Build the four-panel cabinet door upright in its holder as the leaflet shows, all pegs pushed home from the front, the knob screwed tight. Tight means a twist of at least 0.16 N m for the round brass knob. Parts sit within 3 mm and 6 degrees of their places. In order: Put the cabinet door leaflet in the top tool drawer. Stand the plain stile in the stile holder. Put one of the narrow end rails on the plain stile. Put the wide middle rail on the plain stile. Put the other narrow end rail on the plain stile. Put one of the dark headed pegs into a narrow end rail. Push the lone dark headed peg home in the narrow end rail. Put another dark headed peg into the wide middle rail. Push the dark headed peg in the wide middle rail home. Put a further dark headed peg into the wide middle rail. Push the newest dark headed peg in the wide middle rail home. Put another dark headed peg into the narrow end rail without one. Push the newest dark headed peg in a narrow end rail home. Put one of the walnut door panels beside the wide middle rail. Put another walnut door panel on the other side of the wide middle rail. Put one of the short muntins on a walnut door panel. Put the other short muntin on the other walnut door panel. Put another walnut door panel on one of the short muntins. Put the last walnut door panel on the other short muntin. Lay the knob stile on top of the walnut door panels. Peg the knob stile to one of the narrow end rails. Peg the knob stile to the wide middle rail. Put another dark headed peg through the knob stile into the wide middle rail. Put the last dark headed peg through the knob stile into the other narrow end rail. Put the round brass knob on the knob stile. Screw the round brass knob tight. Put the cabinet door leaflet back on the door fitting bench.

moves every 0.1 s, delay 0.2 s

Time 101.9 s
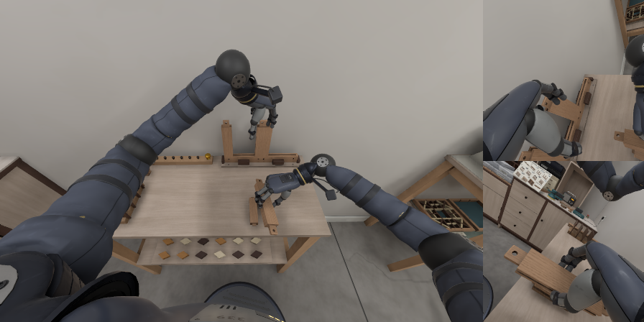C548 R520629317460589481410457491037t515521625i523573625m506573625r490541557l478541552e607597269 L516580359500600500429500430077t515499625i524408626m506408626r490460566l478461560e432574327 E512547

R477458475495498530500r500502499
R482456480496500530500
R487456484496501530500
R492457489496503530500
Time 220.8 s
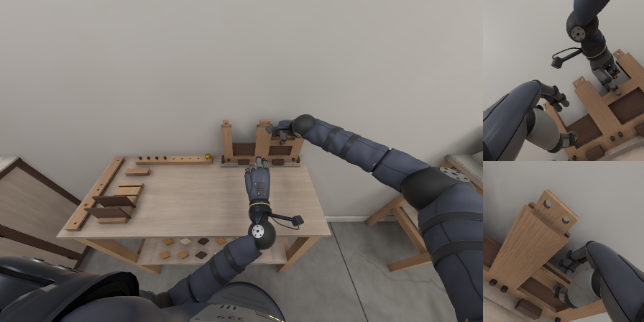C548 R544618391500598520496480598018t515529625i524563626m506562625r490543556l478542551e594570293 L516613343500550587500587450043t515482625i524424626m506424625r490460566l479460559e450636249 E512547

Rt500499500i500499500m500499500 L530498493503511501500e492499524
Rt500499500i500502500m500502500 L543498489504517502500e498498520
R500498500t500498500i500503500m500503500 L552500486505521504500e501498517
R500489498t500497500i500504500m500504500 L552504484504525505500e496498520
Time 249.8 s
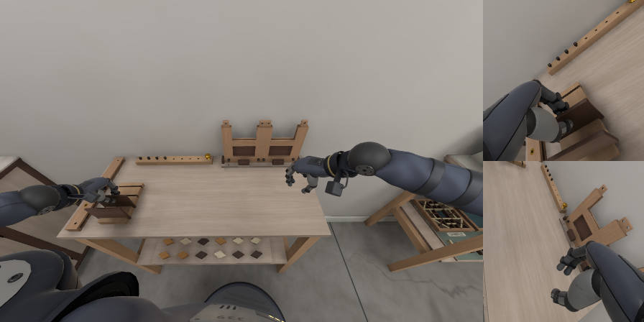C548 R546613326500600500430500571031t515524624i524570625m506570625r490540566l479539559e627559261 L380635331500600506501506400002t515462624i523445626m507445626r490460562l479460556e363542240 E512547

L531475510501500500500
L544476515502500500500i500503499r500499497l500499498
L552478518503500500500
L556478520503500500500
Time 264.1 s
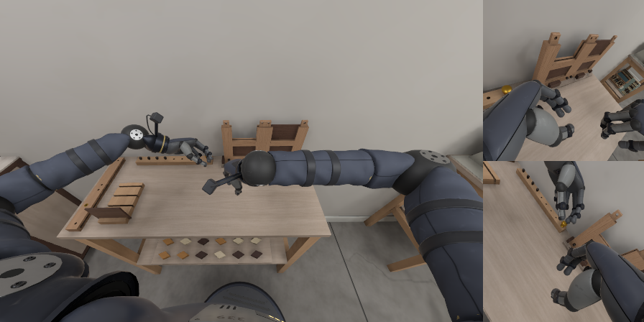C548 R494613326500600500458500591031t515524624i524570625m506570625r490540566l479539559e586564299 L465607348575553460466479408018t515469625i524437625m507437625r490460566l479461560e371571282 E512547

L448511479506486506500e493452462
L446510479508486510500e496467456
L446511477508487514500e498478453
R499500499 L444513475508488518500e501486451
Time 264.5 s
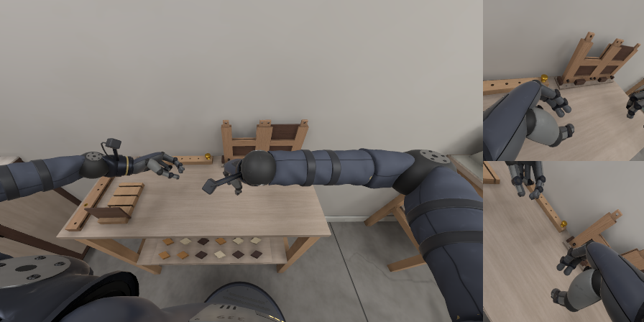C548 R493613326500600500458500591031t515524624i524570625m506570625r490540566l479539559e585564299 L441613340579559483487488402018t515469625i524437625m507437625r490460566l479461560e363546263 E512547

L444512475509490521500e504486453
L445513475508492525500e507481462
L447512477507495528500
L449511479506497530500
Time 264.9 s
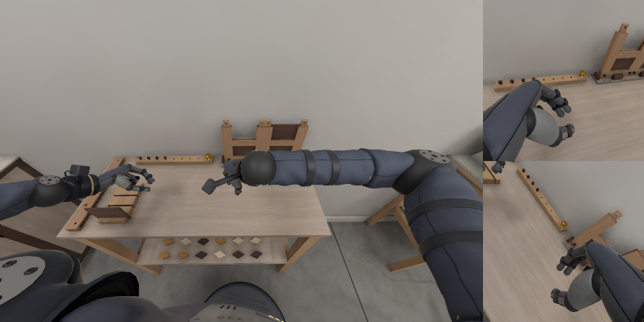C548 R493613326500600500458500591031t515524624i524570625m506570625r490540566l479539559e585564299 L416618331563578506508502400018t515469625i524437625m507437625r490460566l479461560e364538242 E512547

L454511481504500529500
L461510484503502526500
L469508488502502521500
L477505491501502516500
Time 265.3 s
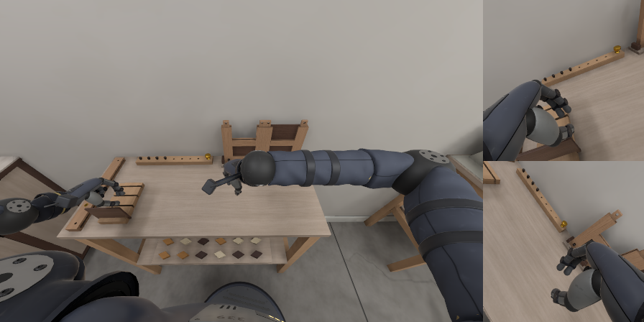C548 R493613326500600500458500591031t515524624i524570625m506570625r490540566l479539559e585564299 L389624321519596518507517402018t515469625i524437625m507437625r490460566l479461560e368524236 E512547

L486503494501502510500
hold
L499500500
L500500500
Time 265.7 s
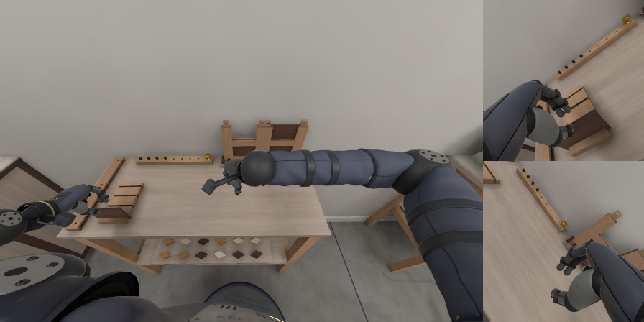C548 R493613326500600500458500591031t515524624i524570625m506570625r490540566l479539559e585564299 L380627318500598520501520402018t515469625i524437625m507437625r490460566l479461560e369521238 E512547

hold
Le500502498
L500500500e499507492
Le498511486
Le498512485
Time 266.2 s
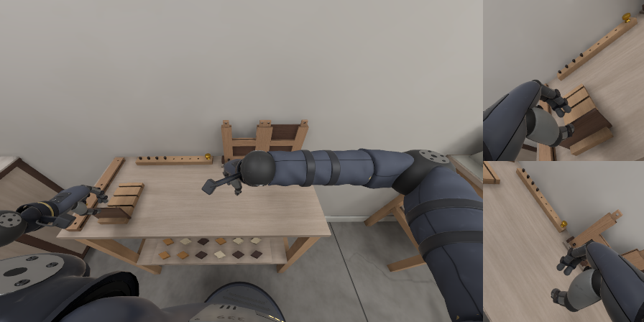C548 R493613326500600500458500591031t515524624i524570625m506570625r490540566l479539559e585564299 L380627318500598520501520402018t515469625i524437625m507437625r490460566l479461560e369522236 E512547

Le498511487
Le498510487
Le499510490
Le500508492
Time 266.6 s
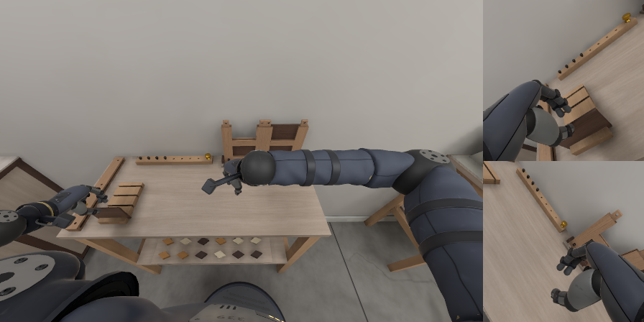C548 R493612326500600500458500591031t515524624i524570625m506570625r490540566l479539559e585564299 L380627318500598520501520402018t515469625i524437625m507437625r490460566l479461560e368526232 E512547

hold
hold
hold
hold
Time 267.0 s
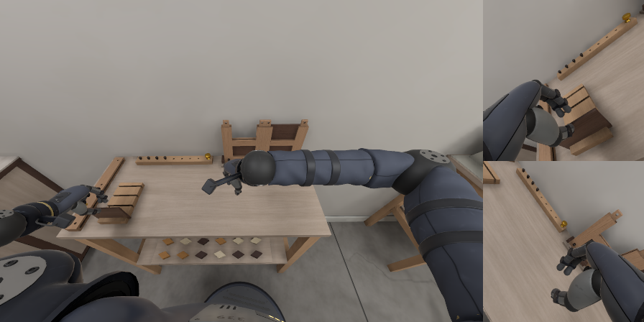C548 R493612326500600500458500591031t515524624i524570625m506570625r490540566l479539559e585564299 L380626318500598520501520402018t515469625i524437625m507437625r490460566l479461560e368529228 E512547

L500510500
L500520500500499501500
R500500500 L500523500e493515510
L500520500e495513511
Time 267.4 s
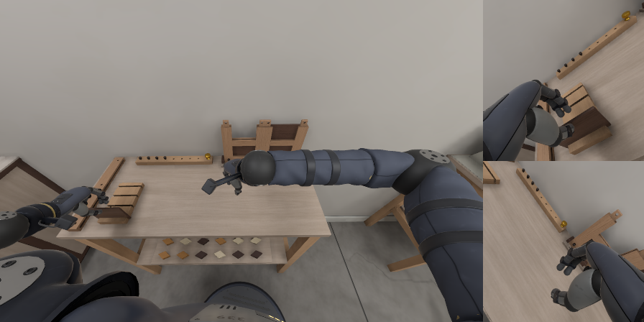C548 R493612326500600500458500591031t515524624i524570625m506570625r490540566l479539559e585564299 L379629318500598520501520402018t515469625i524437625m507437625r490460566l479461560e367530229 E512547

L501512500
hold
hold
hold
